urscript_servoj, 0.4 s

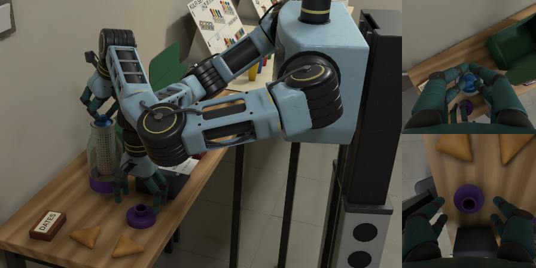R joints 51 -5 -68 74 -135 99 -94, 426 86 62, 0 0 -100, 95 -32 0, 84, tips 19 -50 131, 19 50 131, -19 50 131, -19 -50 131. L joints 72 13 -67 86 -119 83 -68, 547 -51 225, 31 -30 -90, -69 -72 0, 0, tips 19 6 131, 19 -7 131, -19 -12 131, -19 16 131. Torso joints 750. Base. Camera 219 1139 827, 5 -88 -48, -100 -7 2
servoj([0.8938, -0.0827, -1.1899, 1.2921, -2.3482, 1.7226, -1.6401]) # right
rq_move(64) # right
set_thumb([0.019, -0.050, 0.131]) # right
set_index([0.019, 0.050, 0.131]) # right
set_middle([-0.019, 0.050, 0.131]) # right
set_ring([-0.019, -0.050, 0.131]) # right
servoj([1.2637, 0.2317, -1.1701, 1.5048, -2.0775, 1.4461, -1.1885]) # left
rq_move(255) # left
set_thumb([0.019, 0.006, 0.131]) # left
set_index([0.019, -0.007, 0.131]) # left
set_middle([-0.019, -0.012, 0.131]) # left
set_ring([-0.019, 0.016, 0.131]) # left
set_torso([0.750])
set_base([0.000, 0.000, 0.0000])

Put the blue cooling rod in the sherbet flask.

servoj([0.8599, -0.0865, -1.2325, 1.2247, -2.3697, 1.6353, -1.6598]) # right
rq_move(63) # right
set_thumb([0.019, -0.050, 0.132]) # right
servoj([1.3033, 0.2710, -1.1317, 1.5576, -2.0289, 1.5063, -1.1831]) # left
rq_move(202) # left
set_thumb([0.019, 0.020, 0.131]) # left
set_index([0.019, -0.019, 0.131]) # left
set_middle([-0.019, -0.020, 0.131]) # left
set_ring([-0.019, 0.020, 0.131]) # left
